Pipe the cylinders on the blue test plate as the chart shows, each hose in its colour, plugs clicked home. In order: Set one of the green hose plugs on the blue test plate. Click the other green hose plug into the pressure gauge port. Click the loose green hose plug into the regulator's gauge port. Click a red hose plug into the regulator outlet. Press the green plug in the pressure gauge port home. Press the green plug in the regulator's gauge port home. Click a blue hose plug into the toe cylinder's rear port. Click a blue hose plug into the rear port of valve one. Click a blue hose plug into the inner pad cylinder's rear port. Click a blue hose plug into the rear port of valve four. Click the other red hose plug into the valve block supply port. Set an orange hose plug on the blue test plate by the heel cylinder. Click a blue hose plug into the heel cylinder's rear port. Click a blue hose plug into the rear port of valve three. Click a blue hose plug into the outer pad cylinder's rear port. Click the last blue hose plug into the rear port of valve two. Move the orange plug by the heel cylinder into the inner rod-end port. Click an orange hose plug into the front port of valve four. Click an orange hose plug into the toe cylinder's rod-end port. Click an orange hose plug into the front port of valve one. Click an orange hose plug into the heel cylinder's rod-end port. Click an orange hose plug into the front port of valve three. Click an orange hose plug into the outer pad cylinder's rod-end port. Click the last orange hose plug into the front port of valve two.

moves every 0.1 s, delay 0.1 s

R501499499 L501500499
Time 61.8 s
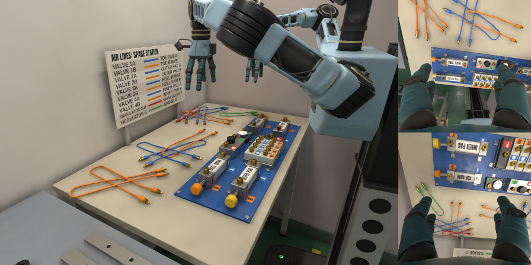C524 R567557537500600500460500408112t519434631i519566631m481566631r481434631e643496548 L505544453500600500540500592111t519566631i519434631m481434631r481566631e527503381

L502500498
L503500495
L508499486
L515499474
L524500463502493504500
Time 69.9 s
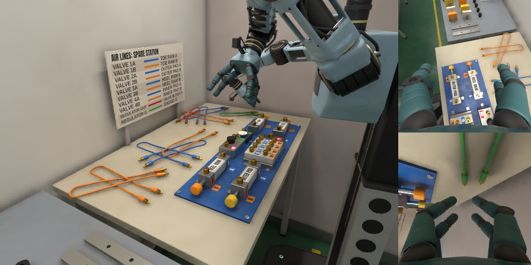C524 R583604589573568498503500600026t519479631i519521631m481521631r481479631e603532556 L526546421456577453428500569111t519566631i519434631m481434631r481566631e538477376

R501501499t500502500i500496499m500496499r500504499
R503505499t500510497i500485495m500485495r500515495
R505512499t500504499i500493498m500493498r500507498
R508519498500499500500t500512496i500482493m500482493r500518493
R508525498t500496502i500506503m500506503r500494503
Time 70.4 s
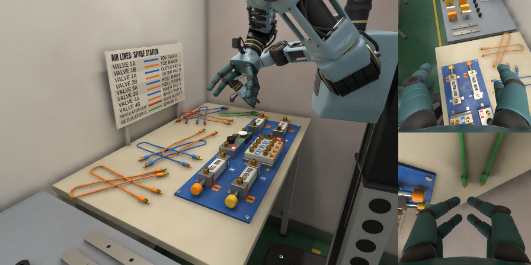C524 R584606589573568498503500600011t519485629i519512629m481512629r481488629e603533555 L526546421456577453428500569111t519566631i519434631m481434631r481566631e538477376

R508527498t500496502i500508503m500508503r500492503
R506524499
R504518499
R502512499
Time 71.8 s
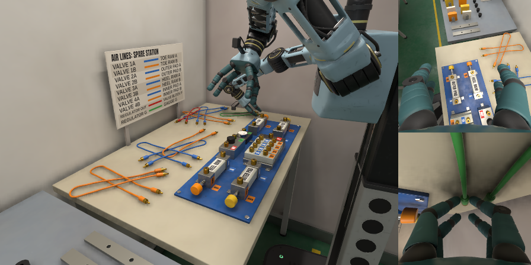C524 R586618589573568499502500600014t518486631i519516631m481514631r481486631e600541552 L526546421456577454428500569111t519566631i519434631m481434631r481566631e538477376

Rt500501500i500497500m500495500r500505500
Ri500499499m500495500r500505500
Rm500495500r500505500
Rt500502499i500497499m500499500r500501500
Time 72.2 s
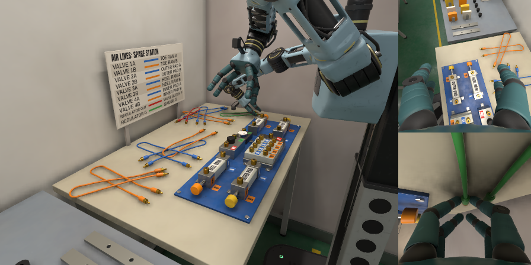C524 R586618589573568499502499600012t518488632i519516632m481509631r481491631e600541552 L526546421456577454428500569111t519566631i519434631m481434631r481566631e538477377

Rt500514494i500477490m500482490r500518490
Rt500526485i500461476m500467475r500533475
Rt500532478i500452461m500459461r500541461
R501496498i500453462m500460463r500540463
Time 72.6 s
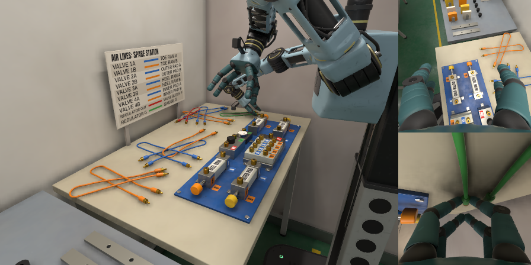C524 R586618589573568499502499600008t518490630i519515631m481505630r481495630e600541552 L526546421456577454428500569111t519566631i519434631m481434631r481566631e538477377

R501491498t500529480
R501486498
R501484498t501524485i500458469m500466471r500534471
R501487498t501519490i500464478m500472480r500528480
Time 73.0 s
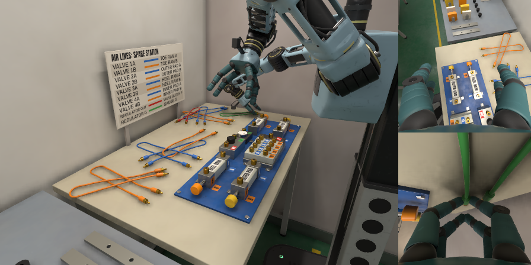C524 R586616589573568499502500600007t518492629i519514631m481505629r481495629e602539554 L526546422456577453428500569111t519566631i519434631m481434631r481566631e538477376

Rt500514494i500472485m500479487r500521487
Rt500513494i500473486m500481488r500519488
R501498499t500513494
hold
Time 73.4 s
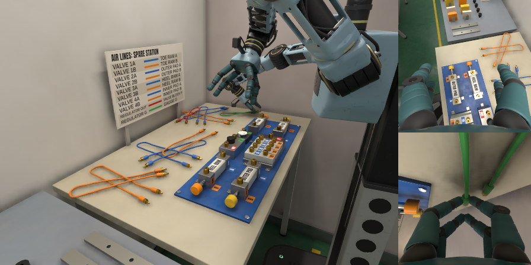C524 R586613589573568499502500600008t518491630i519515631m481505630r481495630e603537555 L526546421456577453428500569111t519566631i519434631m481434631r481566631e538477376

hold
R501497498
R501492498
R501480499
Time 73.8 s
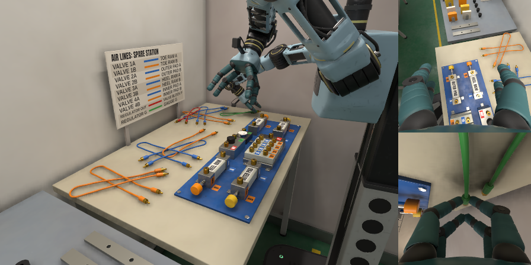C524 R586613589573568499502500600008t519490630i519515631m481505630r481495630e603537555 L526546421456577453428500569111t519566631i519434631m481434631r481566631e538477376

R501466499500500501500
R502450499500500508500
R505439498500500517500t500515492i500471484m500478486r500522486
R508439498500500529500t500519490i500466480m500474482r500526482
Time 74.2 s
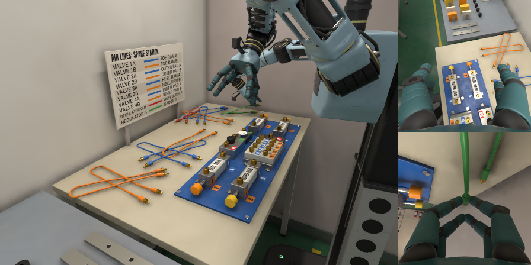C524 R586602589570572499502500600008t519490630i519515631m481505630r481495630e608531558 L526546421456577453428500569111t519566631i519434631m481434631r481566631e538477376

R510445498501500539500t500522488i500462476m500470478r500530478
R510452498501501546500t500524486i500459471m500466473r500534473
R509456497500501548500t500527483i500456466m500463469r500537469
R508460498500501545500t500529480i500454461m500461463r500539463
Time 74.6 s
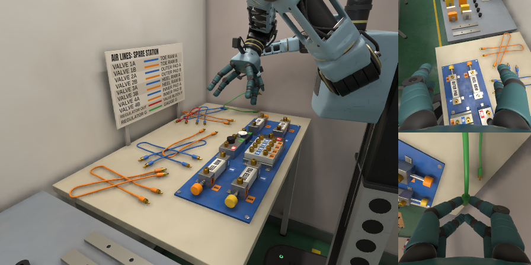C524 R588584589533595500501499600007t518491630i519514631m481505629r481495629e637522563 L526546421456577453428500569111t519566631i519434631m481434631r481566631e538477376

R506463498500500539500m500461464r500539464
R505470499500500530500t500529481
R503477499500500520500
R502487499500500511500
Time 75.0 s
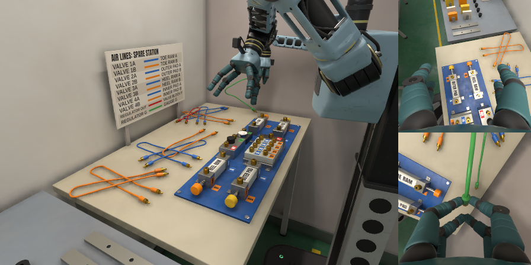C524 R589573589491600500501500600006t518491629i519514631m481505629r481495629e662527557 L526546421456577453428500569111t519566631i519434631m481434631r481566631e538477376

Rt500524486i500458469m500466472r500534472
Rt500519490i500464477m500472480r500528480
Rt500513494i500472484m500479487r500521487
Rt501513495i500473486m500481489r500519489
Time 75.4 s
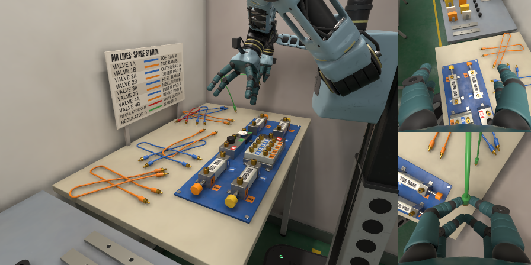C524 R589571589484599500501500600007t518491630i519514631m481505629r481495629e665529555 L526546421456577453428500569111t519566631i519434631m481434631r481566631e538477376

hold
R501498498 L501499498
R501494498e499498500 L501495498e499496501
R500487498e499490500 L501488498e499489501
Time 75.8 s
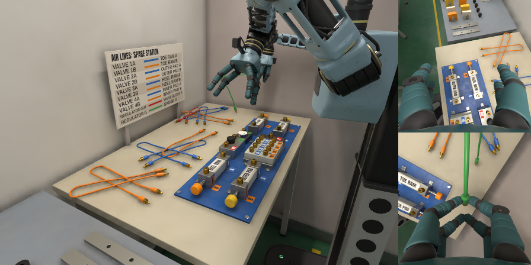C524 R589571589484599500502500600008t519490631i519513631m481505630r481495630e665529555 L526546421456577453428500569111t519566631i519434631m481434631r481566631e538477376

R500478499e499481500 L501479498e500480501
R501470498e499474501 L500471498e501474500
R501465498e499471501 L500466498e501471499
R501466498e499470500 L501467499e501471500
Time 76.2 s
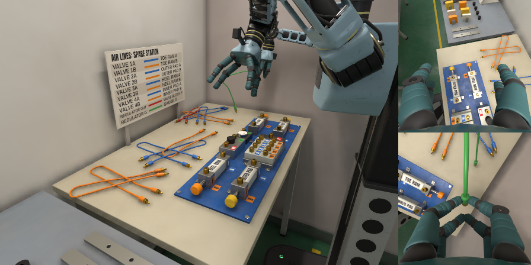C524 R589564589484599500502500600008t519489631i519513631m481505630r481495630e665524555 L526539421456577453428500569111t519566631i519434631m481434631r481566631e538472376

R500469499e499472500 L501470499e500472501
R500476499e500473500 L501477499e499474503
R500485499t500515493i500475487m500480488r500520488e500480500 L500486498e498481503
hold
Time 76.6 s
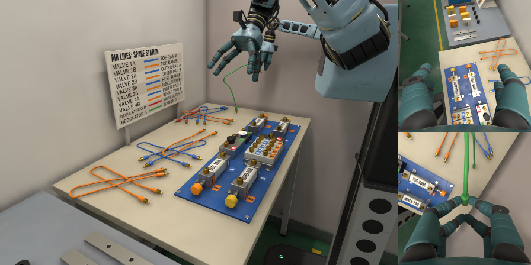C524 R589554589484599500502500600008t519489631i519513631m481505630r481495630e665515555 L526529422456577454428500569111t519566631i519434631m481434631r481566631e538462376

hold
hold
hold
hold
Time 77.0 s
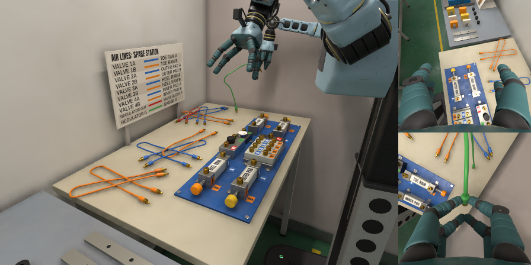C524 R589554589484599500502500600008t519489631i519513631m481505630r481495630e665512555 L526529421456577453428500569111t519566631i519434631m481434631r481566631e538460376

R499501493500500501500 L501499499
R496505486500498502500
R492513474500496505500
R487520462500494508500
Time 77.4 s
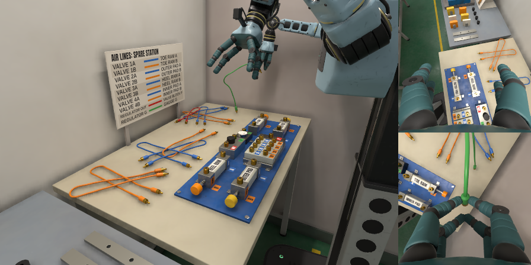C524 R588555587483599500501500600008t519489631i519513631m481505630r481495630e666512555 L526529422456577453428500569111t519566631i519434631m481434631r481566631e538459376

R482527449500491511500t499517492i501473485m500478486r500522486
R478532441499488514500t499520489i501468480m500474482r500526482e515510489
R477535436498486516500t500523487i501464476m500470478r500530478e513510489
R475536434497484517500t500526484i501461471m500466473r500534473e511509491
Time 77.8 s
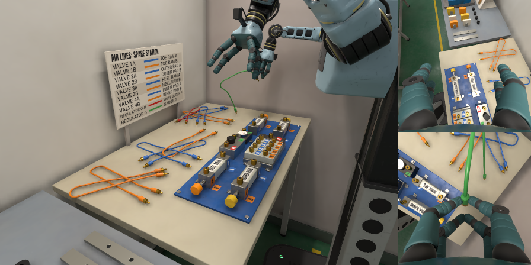C524 R582564571472596498490499600007t518490630i519513631m481505629r481495629e670514552 L526528421456577453428500569111t519566631i519434631m481434631r481566631e538459376

R475536434496484518500t500528483i501458467m500463469r500537469e509507493
R475536434495483519500t500530480i501455462m500461464r500539464e501498499
R475536435494483519500e493490506
R475536434493484518500e481482515
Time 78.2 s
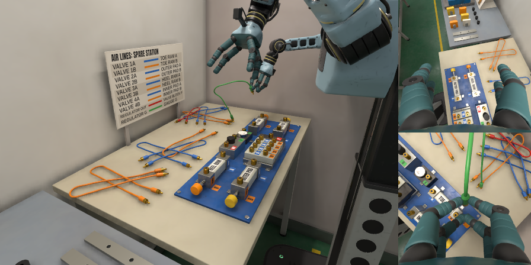C524 R572576550455589488472499596006t518491630i519513631m481505629r481495629e673516550 L526529422456577453428500569111t519566631i519434631m481434631r481566631e538459377

R474537434493485517500i500464468e467485521
R474537433493486515500e454490525
R474536434494488512500t501497504i500502503m500500502r500500502e445498524
R477534437495491509500e441506520
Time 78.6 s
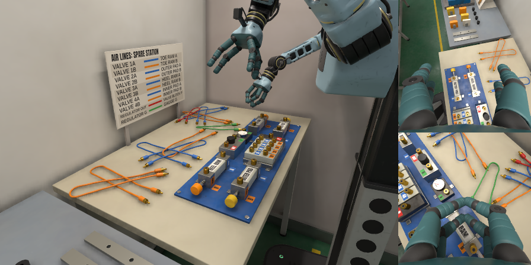C524 R563589529444578474457499590000t518497627i519506628m481505629r481495629e663511556 L526528422455577453428500569111t519566631i519434631m481434631r481566631e538459377

R482527447496494506500t500498503i500500502
R488520459t500502501i500497501
R493512474t500509496i500486494m500484492r500516492
Rt500521487i500469479m500466477r500534477
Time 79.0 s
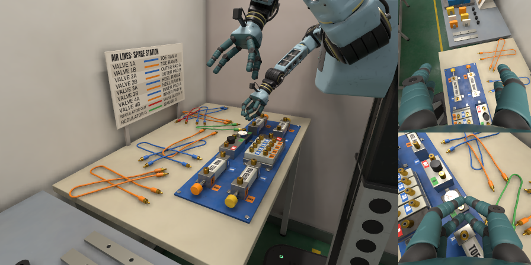C524 R557598513441574467451500587000t518494631i519508632m481507632r481493632e647514561 L526529422456577454428500569111t519566631i519434631m481434631r481566631e538459377

R499502494t500525483i500463472m500462470r500538470
Rt500518489i500472481m500470479r500530479
Rt500511494i500481488m500479487r500521487
Rt500504497i500490494m500489493r500511493
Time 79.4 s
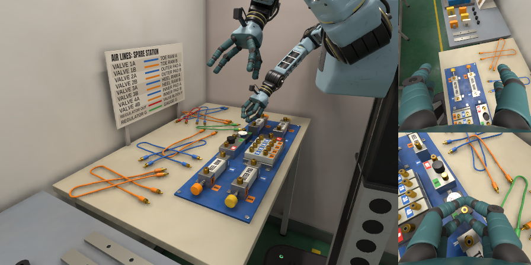C524 R556599511441573467451500587000t518497630i519506631m481505631r481495631e644515562 L526528421456577454428500569111t519566631i519434631m481434631r481566631e538459377

Rt500499500i500498499m500497498r500503498
Rt500499500i500499499
Rm500497498r500503498
hold
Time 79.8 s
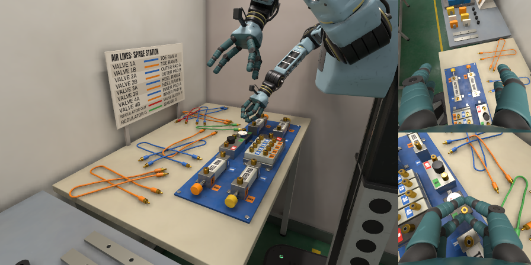C524 R556599511441573467451500587000t518494630i519508631m481506631r481494631e644515562 L526529421456577453428500569111t519566631i519434631m481434631r481566631e538459377

hold
hold
hold
hold
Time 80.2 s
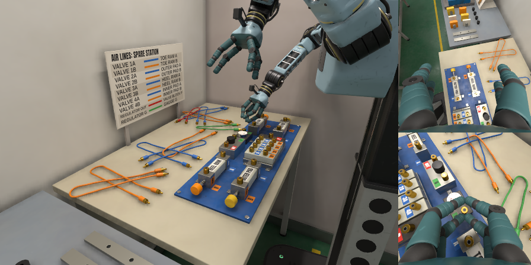C524 R556599511441573467451500587000t518494630i519508631m481506631r481494631e644515562 L526529421456577453428500569111t519566631i519434631m481434631r481566631e538459377

Ri500497498
hold
hold
Rt500502499i500497499
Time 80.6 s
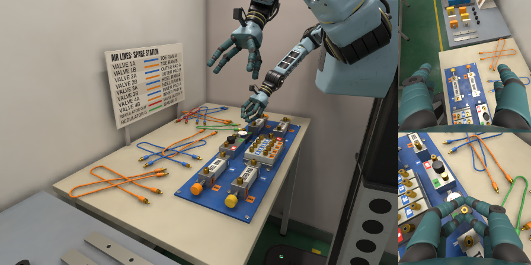C524 R556599511441573467451500587000t518494630i519508630m481506631r481494631e644515562 L526529421456577453428500569111t519566631i519434631m481434631r481566631e538459377

hold
hold
hold
hold
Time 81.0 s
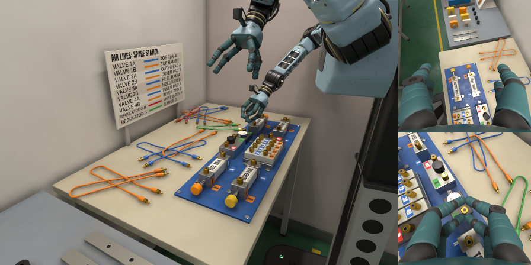C524 R556599511441573467451500587000t518494630i519508630m481506631r481494631e644515562 L526529421456577453428500569111t519566631i519434631m481434631r481566631e538459377

Rm500497498r500503498
hold
hold
Ri500496499
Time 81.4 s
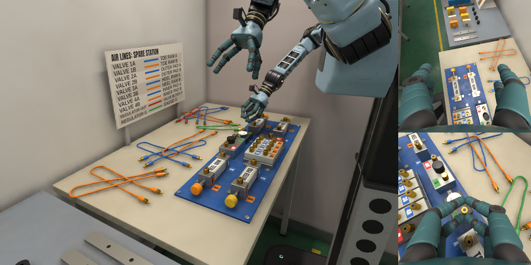C524 R556599511441573467451500587000t518494630i519508630m481507630r481493630e644515562 L526529421456577453428500569111t519566631i519434631m481434631r481566631e538459377

hold
hold
hold
Rt500499500i500499499m500500499r500500499
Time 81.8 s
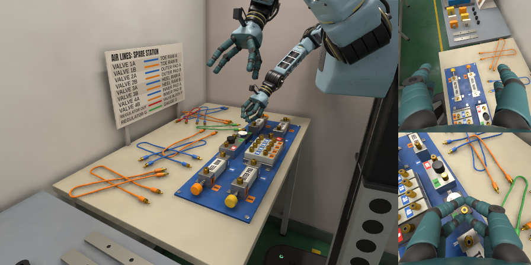C524 R556599511441573467451500587000t518494630i519507631m481507630r481493630e644515562 L526529421456577453428500569111t519566631i519434631m481434631r481566631e538459377

Rt500491501i500507500m500509501r500491501
Rt500485501i500514501m500517501r500483501
Rt500485501i500514501m500516501r500483501
Rt500491500r500489500
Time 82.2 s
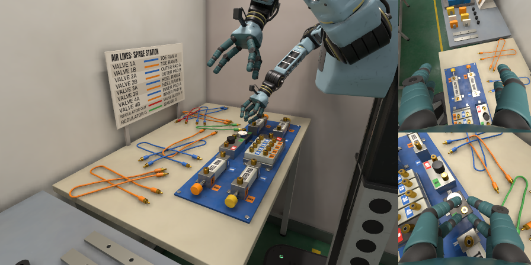C524 R556599511441573467451500587015t518484631i519515631m481516631r481484631e644515562 L526529421456577453428500569111t519566631i519434631m481434631r481566631e538459377

Rm500504500r500496500
hold
Rr500501500
Rm500499500
hold
R502498499t500501500i500499500r500501500
R503497500m500499500
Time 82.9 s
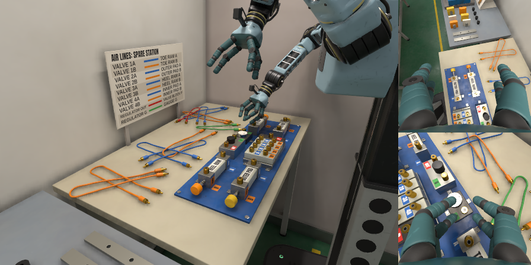C524 R556599511441573467451500587028t518478631i519522631m481522631r481477631e644515562 L526529421456577453428500569111t519566631i519434631m481434631r481566631e538459377

R507490503m500499500r500501500
R512480506r500501500
R514462508503501496500
R514445507506500490500
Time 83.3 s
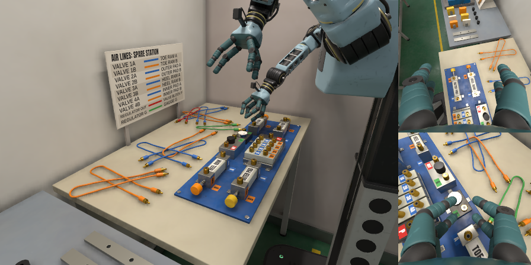C524 R559595513441573467451500587026t518479631i519521631m481522631r481478631e647514561 L526529422456577453428500569111t519566631i519434631m481434631r481566631e538459377

R511436503510499480500
R508437499515499470500
R504441497520499463500
R500444498523499460500e414473512
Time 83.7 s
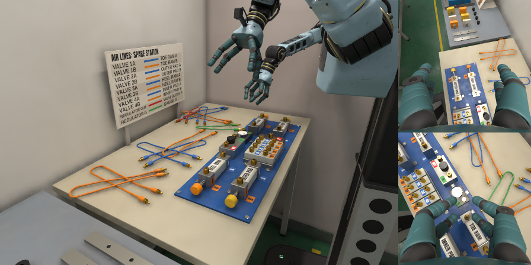C524 R562575515459588477451501587026t518479631i519521631m481521631r481479631e653510560 L527528421455576453428500569111t519566631i519434631m481434631r481566631e538459377

R498446498523500461500e406465503
R497449497521500465500e412463493
R499457495516500473500
R500467495512500481500
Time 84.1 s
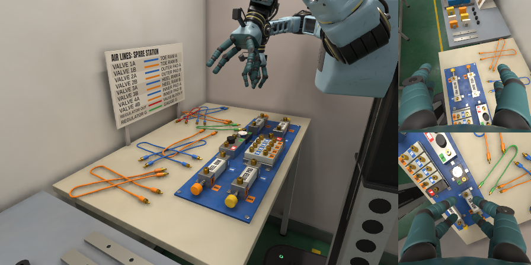C524 R562559515499600499451500587026t518479631i519521631m481521631r481479631e626501562 L526529422456576453428500569111t519566631i519434631m481434631r481566631e538459377

R500479497507500488500
hold
hold
hold
